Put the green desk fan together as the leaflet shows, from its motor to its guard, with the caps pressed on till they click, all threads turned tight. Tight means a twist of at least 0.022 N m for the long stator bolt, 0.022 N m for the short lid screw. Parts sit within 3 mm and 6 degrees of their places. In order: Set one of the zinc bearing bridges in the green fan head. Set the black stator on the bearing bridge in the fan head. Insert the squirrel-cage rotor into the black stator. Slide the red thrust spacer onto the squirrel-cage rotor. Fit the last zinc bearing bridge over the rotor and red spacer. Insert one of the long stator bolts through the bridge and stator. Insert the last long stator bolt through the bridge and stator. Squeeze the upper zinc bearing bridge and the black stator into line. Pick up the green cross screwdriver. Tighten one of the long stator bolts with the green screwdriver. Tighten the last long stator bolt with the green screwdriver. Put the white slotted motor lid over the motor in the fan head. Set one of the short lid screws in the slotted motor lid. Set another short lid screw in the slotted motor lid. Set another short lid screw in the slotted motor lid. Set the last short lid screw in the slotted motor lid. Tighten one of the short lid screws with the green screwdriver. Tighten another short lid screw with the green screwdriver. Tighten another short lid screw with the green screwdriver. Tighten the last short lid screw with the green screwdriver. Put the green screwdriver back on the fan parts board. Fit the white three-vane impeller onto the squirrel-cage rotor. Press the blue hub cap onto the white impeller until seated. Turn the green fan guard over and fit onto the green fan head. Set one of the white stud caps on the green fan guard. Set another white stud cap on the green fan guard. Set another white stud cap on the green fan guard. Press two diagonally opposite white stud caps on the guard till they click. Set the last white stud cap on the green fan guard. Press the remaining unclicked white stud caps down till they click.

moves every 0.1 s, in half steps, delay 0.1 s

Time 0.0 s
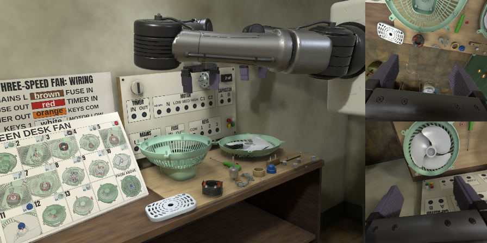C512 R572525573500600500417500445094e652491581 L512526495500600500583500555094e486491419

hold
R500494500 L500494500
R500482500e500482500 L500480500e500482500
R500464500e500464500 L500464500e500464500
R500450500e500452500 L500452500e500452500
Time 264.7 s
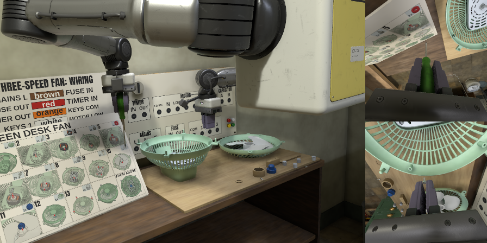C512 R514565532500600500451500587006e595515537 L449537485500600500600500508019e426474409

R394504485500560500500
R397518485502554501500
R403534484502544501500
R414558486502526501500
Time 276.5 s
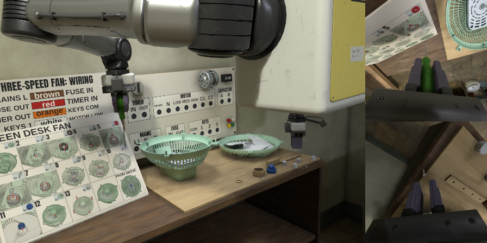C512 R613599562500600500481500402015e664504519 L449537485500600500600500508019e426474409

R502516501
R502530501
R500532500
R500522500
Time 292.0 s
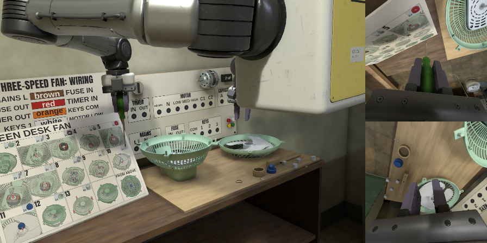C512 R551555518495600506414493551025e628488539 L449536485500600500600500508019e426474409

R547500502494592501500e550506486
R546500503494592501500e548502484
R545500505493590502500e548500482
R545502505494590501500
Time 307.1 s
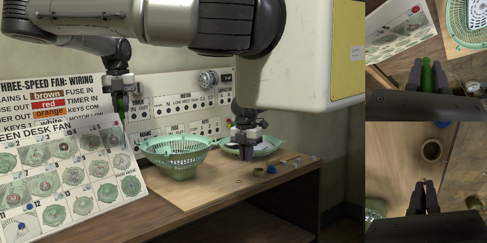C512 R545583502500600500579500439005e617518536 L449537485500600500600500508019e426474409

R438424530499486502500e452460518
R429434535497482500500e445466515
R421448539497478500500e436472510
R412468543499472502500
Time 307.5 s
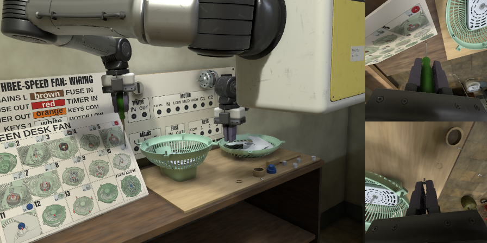C512 R531568509500600498586499448005e605511539 L449537485500600500600500508019e426474409

R408484545499468502500
R407502546499466502500
R408516545499468502500
R412532543499476502500
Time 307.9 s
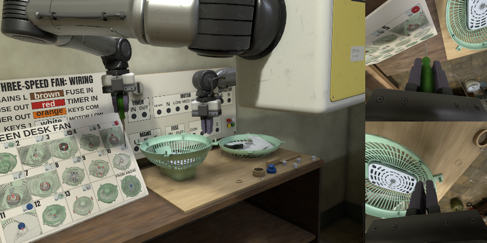C512 R512566518500600497595499469005e589510538 L449537485500600500600500508019e426474409

R415544540500486503500
R421556539502492501500
R429564535502494501500
R441558530502496501500
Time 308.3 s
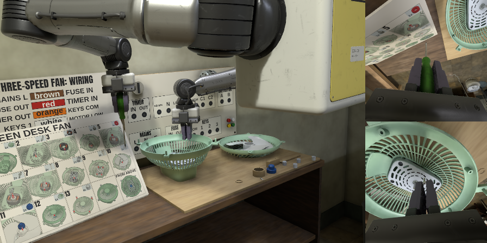C512 R495575526500600496598499479005e573515532 L449537485500600500600500508019e426474409

R457546522502496501500
R476528514
R489516507
hold
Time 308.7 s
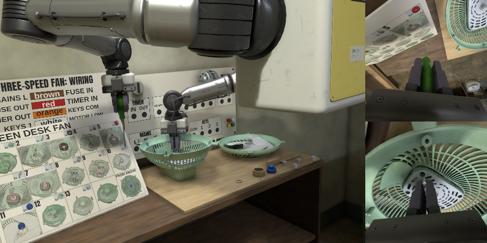C512 R487583530500600496598500482005e566517528 L449537485500600500600500508019e426474409

R499502502
hold
R500500500
hold
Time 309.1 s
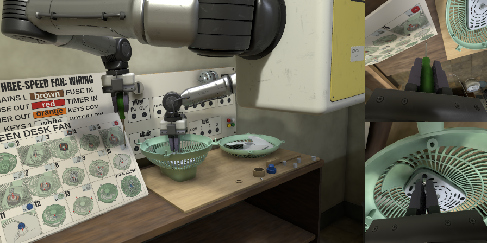C512 R486584530500600497598500482005e566518528 L449537485500600500600500508019e426474409

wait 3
R500506500500502500500
R500512500500504500500
R500516500500506500500
R499516502500506500500
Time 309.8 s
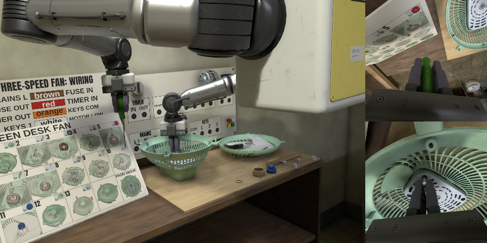C512 R486585530500600497598500480005e566519527 L449537485500600500600500508019e426474409

R499514502
hold
R500502500
hold
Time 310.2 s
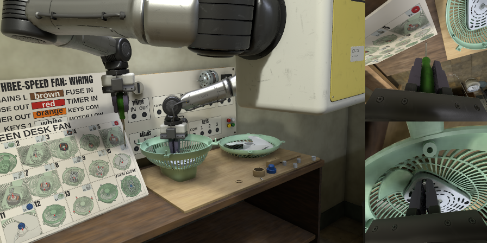C512 R486587531499600497598500478005e565520526 L449537485500600500600500508019e426474409

hold
R500500500500502500510
R500500500500502500507
R500500500500500500500
hold
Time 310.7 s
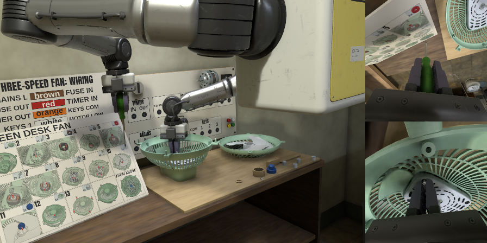C512 R486587530499600497597500477010e565520526 L449537485500600500600500508019e426474409

hold
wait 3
R500486500
R500470500
R499458502
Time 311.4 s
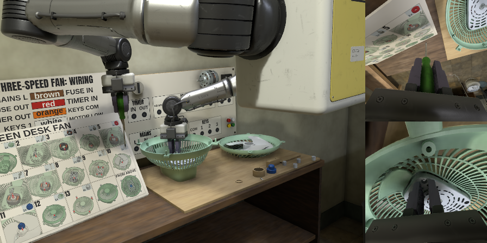C512 R486586530499600497597500477012e566518527 L449537485500600500600500508019e426474409

R500458500
R500472500
R500488500
R500498500
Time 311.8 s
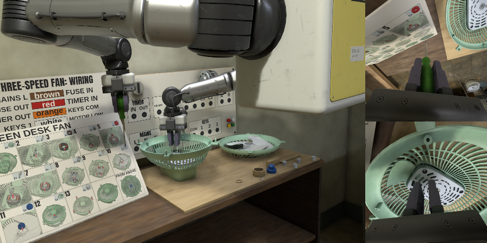C512 R486579531499600497597500477012e566515529 L449537485500600500600500508019e426474409

hold
hold
R523484487500494500500
R547468476500490500500
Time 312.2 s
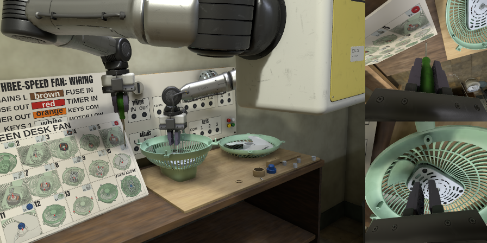C512 R487577530499600497598500479012e568515530 L449536485500600500600500508019e426474409

R569458468502486501500
R578454462502482501503e575470534
R585454457500480500500
R587460454498478499500
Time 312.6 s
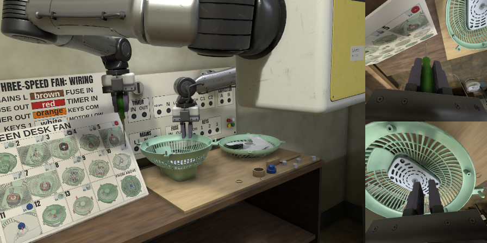C512 R503568522499600498600501490015e583509536 L449536485500600500600500508019e426474409

R591472452500468500500
R594482452501458498500
R594492452501452498500
R594500452501450498500
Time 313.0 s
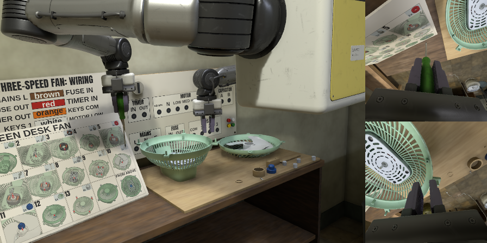C512 R522564513500600499598501518015e599507540 L449537485500600500600500508019e426474409

R592514451501450498500
R591528452500454500500e565502498
R585542457500468500500
R579554461500484500500
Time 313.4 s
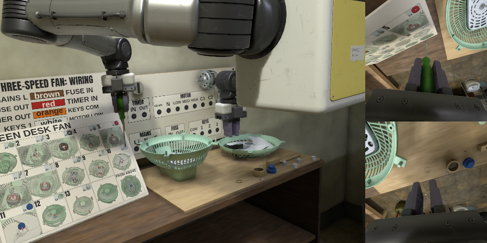C512 R541569503500600500588500547015e613508539 L449537485500600500600500508019e426474409

R570568463500492500500
R564576467500494500500
R560578469500494500500
R558576469e532530482
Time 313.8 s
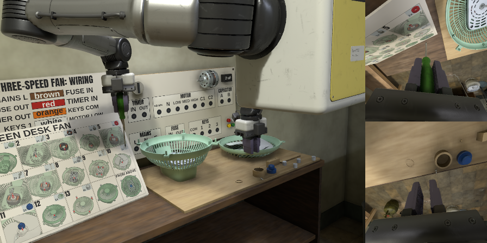C512 R555584496500600500586500552015e623515535 L449537485500600500600500508019e426474409

R547562476501496498500e524524486
R531542484e516518490
R516522492500498500500
R507510498
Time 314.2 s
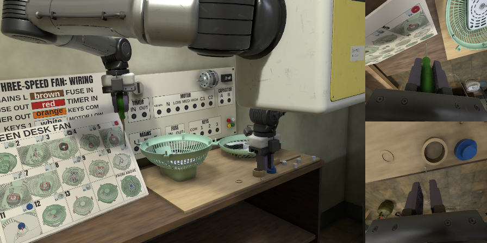C512 R562594492500600500584500553015e627519533 L449537485500600500600500508019e426474409

hold
R500500500
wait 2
R500516500500504500500
R498532499500506500500
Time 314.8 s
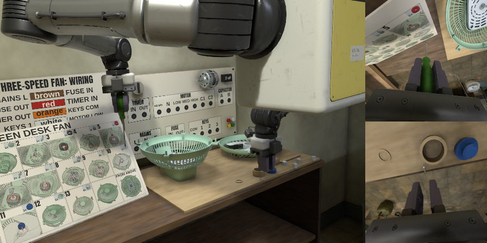C512 R563594492500600500585500553015e627520533 L449537485500600500600500508019e426474409

R498542499500506500500
R498540499500504500500
R500530500
R500518500
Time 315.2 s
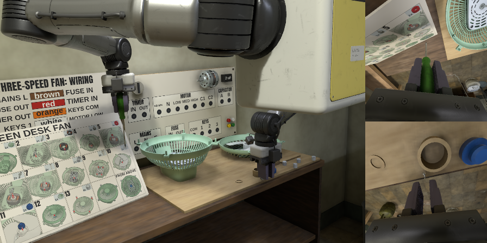C512 R562603492500600500587500550015e626524531 L449537485500600500600500508019e426474409

R500508500
R500504500
hold
R500500500500500500497
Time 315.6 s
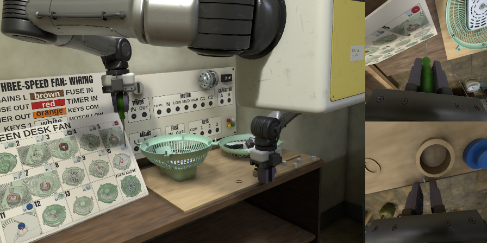C512 R562604492500600500587500550015e626525531 L449537485500600500600500508019e426474409

hold
hold
hold
R500500500500500500497
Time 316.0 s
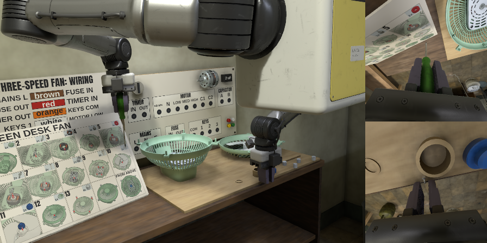C512 R562604492500600500587500550012e626525531 L449537485500600500600500508019e426474409

hold
R500500500500500500497
hold
R500500500500500500497
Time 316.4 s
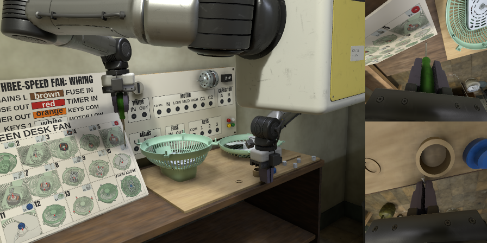C512 R562604492500600500587500550003e626525531 L449537485500600500600500508019e426474409

hold
hold
hold
R500478500500504500500
R498456503500508500507e505478509
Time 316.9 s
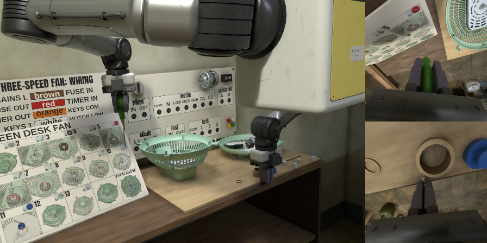C512 R562604492500600500587500550001e626524531 L449537485500600500600500508019e426474409

R485444522500520500500e502468514
R471448543500528500500
R453468562500530500500
R446494575500524500500
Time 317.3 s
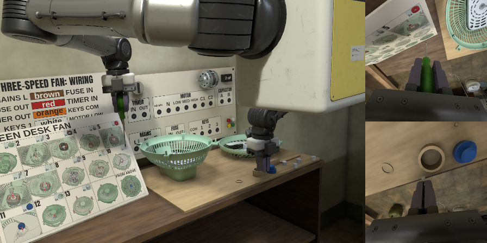C512 R558593498500600500593500536002e626519534 L449537485500600500600500508019e426474409

R445520576500516500500
R451536568500510500500e462506506
R463540550
R477536533
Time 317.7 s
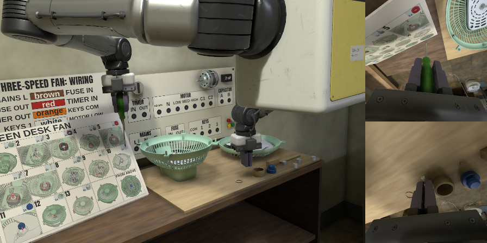C512 R548598512500600500597500525002e618520535 L449537485500600500600500508019e426474409

R492530514
R498526503
R500516500
hold
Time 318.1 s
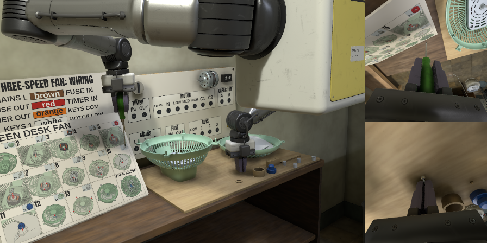C512 R545604515500600500597500526002e617522534 L449537485500600500600500508019e426474409

hold
hold
R500500500500500500514
hold
hold
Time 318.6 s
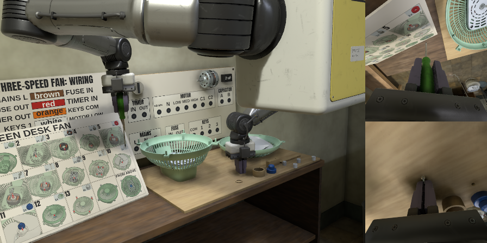C512 R545604515500600500597500526002e617522534 L449537485500600500600500508019e426474409

hold
hold
hold
hold
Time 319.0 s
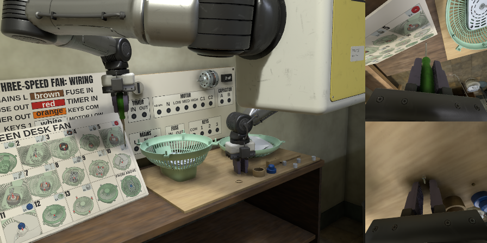C512 R545604515500600500597500526016e617522534 L449537485500600500600500508019e426474409

hold
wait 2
R500494500
R500482500
R500480500
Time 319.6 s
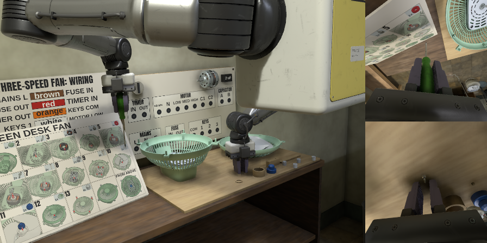C512 R545603515500600500597500526016e617522534 L449537485500600500600500508019e426474409

R500488500
hold
hold
hold
R500486503500464500500
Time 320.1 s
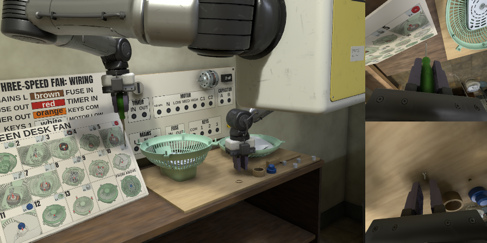C512 R545601515500600500597500526016e617521534 L449537485500600500600500508019e426474409

R498470506500426500500e494466513
R498462509500410500500e494456518
R497462510500410500500e495456516
R499464507500410500500
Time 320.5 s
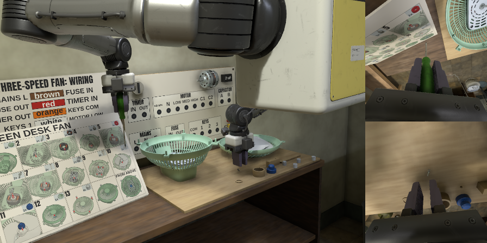C512 R545595516500600500573500569016e616514537 L449537485500600500600500508019e426474409

R499464507500410500500
R498468509500410500500
R497472510498410499500
R497484508498410499500e491472508
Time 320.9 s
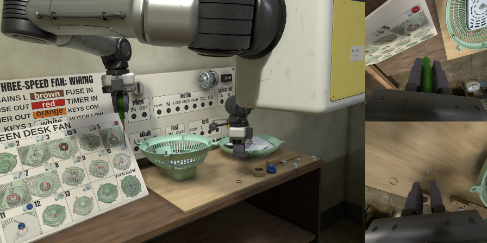C512 R545588518500600500516500599016e616507539 L449537485500600500600500508019e426474409

R497494508500410500500e487474507
R498498506500410500500e488478506
R499498507500410500500
R498498506500410500500
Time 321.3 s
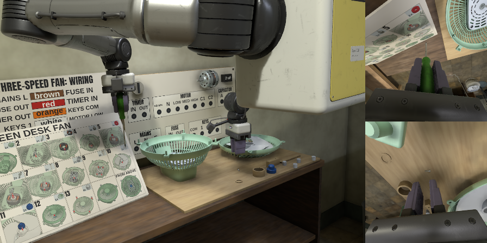C512 R544586520500600500453500588016e614502540 L449536485500600500600500508019e426474409

R498500509500410500500
R497500508500410500500e486480504
R498504506500408500500e483478505
R497512510500408500500
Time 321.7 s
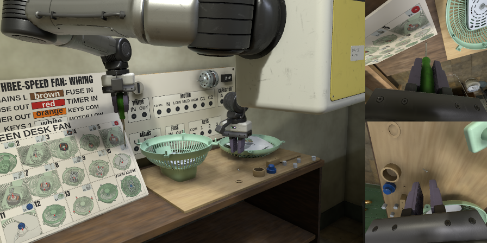C512 R544586521500600500409500541016e611498541 L449537485500600500600500508019e426474409

R498522516500412500500
R496530518500426500500
R496534515500444500500
R495524509500468500500
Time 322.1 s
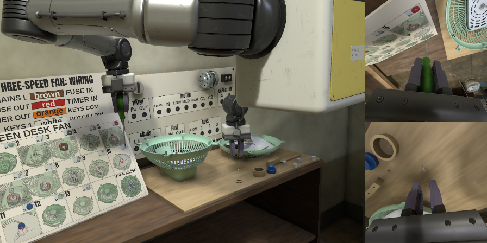C512 R543591524500600500401500484016e608499541 L449537485500600500600500508019e426474409

R499512504500486500500
hold
hold
hold
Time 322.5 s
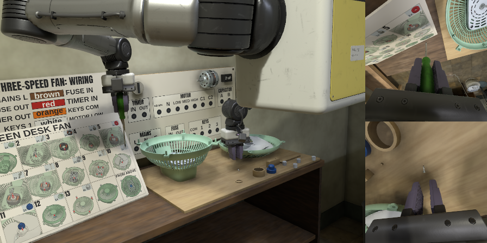C512 R543594525500600500403500474016e607499541 L449537485500600500600500508019e426474409

R502526501500506500500
R503552502500512500500
R504554501500510500500
R502536501
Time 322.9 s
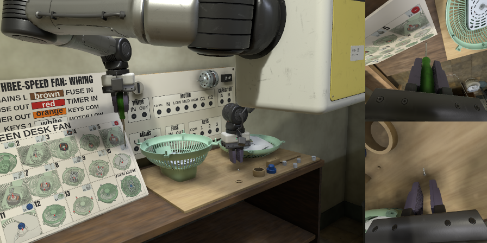C512 R543601525500600500402500479016e606505540 L449537485500600500600500508019e426474409

R500518503
hold
hold
R500500500500500500497
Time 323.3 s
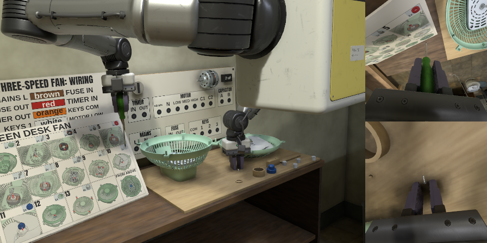C512 R544604526500600500402500480016e605506540 L449537485500600500600500508019e426474409

hold
R500500500500500500496
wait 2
R500500500500500500497
hold
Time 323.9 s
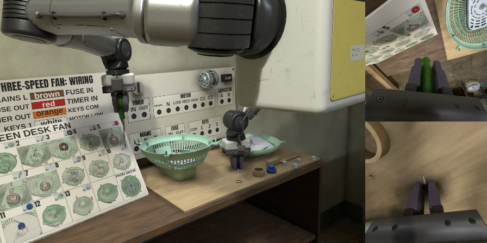C512 R544604525500600500402500480008e605506540 L449537485500600500600500508019e426474409

R500500500500500500497
hold
hold
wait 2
R510480490500486500508e506480505
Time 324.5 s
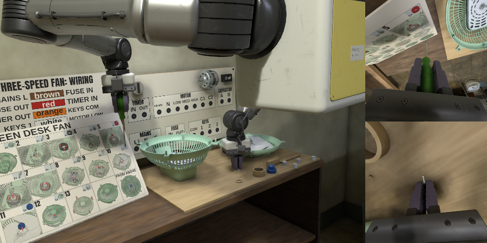C512 R544604525500600500402500480005e605506540 L449537485500600500600500508019e426474409

R523464477500470500500e521470506
R539466464500450500500e540486501
R545484456498440499500e542498498
R534512466498456499500
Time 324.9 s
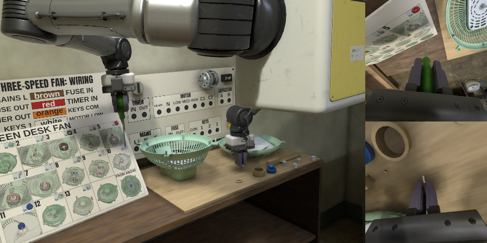C512 R549598520500600500411500455005e612503541 L449536485500600500600500508019e426474409

R515532484
R504528495
hold
R502492497
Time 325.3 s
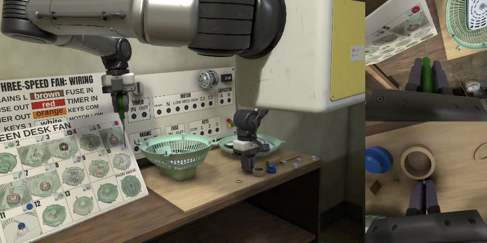C512 R552603517500600500417500444005e612505540 L449537485500600500600500508019e426474409

R502482497
R504480495
R505484494500500500508
R506486489
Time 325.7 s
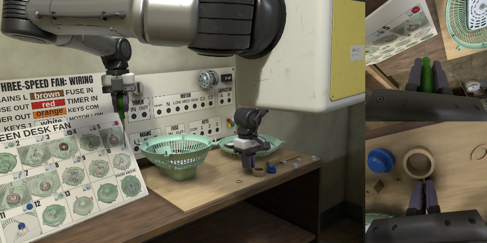C512 R553600516500600500417500444006e613503540 L449537485500600500600500508019e426474409

R507490488
R506494492
R502496497
R496486505
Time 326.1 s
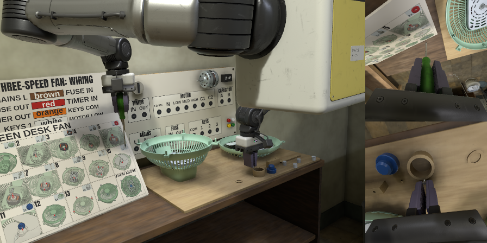C512 R554598514500600500417500444006e615503540 L449537485500600500600500508019e426474409

R493476509
R495478509
R499490504
hold
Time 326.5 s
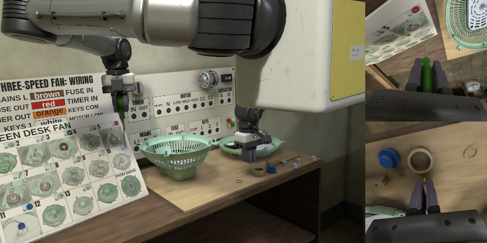C512 R553594515500600500417500444006e615501541 L449537485500600500600500508019e426474409

hold
hold
R481472498
R461444495
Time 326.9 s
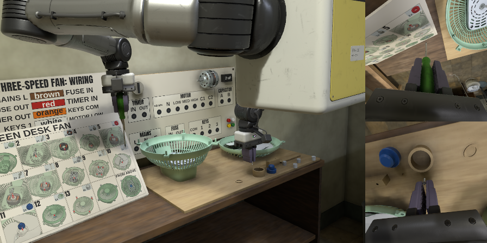C512 R552592515500600500417500444005e615500541 L449537485500600500600500508019e426474409

R445422492
R439414493e458454508
R433412491e447448506
R425420489
